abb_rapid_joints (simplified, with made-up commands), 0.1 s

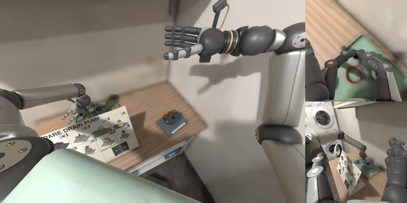R joints 63 14 -19 100 -78 22 160, 474 88 603, -23 97 -7, 97 23 -2, 126, tips 0 -75 145, 23 74 147, 0 74 147, -23 74 147. L joints 63 75 -95 82 -65 -45 -84, 408 717 74, 0 67 -74, 100 -5 -5, 0, tips 0 12 144, 23 -96 135, 0 -6 146, -23 -96 135. Torso joints 837. Base. Camera 129 27 740, 62 21 -76, 32 -95 0
T_ROB_R: MoveAbsJ [62.5,13.7,-18.5,99.8,-78.0,21.6,160.0], v10, fine, tool0;
T_ROB_R: g_MoveTo 126.1;
T_ROB_R: Set_thumb [0.0,-75.3,145.1];
T_ROB_R: Set_index [23.0,73.6,146.7];
T_ROB_R: Set_middle [0.0,73.6,146.7];
T_ROB_R: Set_ring [-23.0,73.6,146.7];
T_ROB_L: MoveAbsJ [63.2,75.1,-95.3,82.2,-64.5,-44.6,-84.5], v10, fine, tool0;
T_ROB_L: g_MoveTo 0.0;
T_ROB_L: Set_thumb [0.0,11.7,144.5];
T_ROB_L: Set_index [23.0,-95.7,135.2];
T_ROB_L: Set_middle [0.0,-6.0,146.1];
T_ROB_L: Set_ring [-23.0,-95.7,135.2];
Set_torso [836.7];
Set_base [0.0,0.0,0.0];

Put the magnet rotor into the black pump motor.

T_ROB_L: Set_thumb [0.0,6.7,142.8];
T_ROB_L: Set_index [23.0,-95.2,135.3];
T_ROB_L: Set_middle [0.0,1.6,143.5];
T_ROB_L: Set_ring [-23.0,-95.2,135.3];
Set_base [0.1,0.0,0.0];
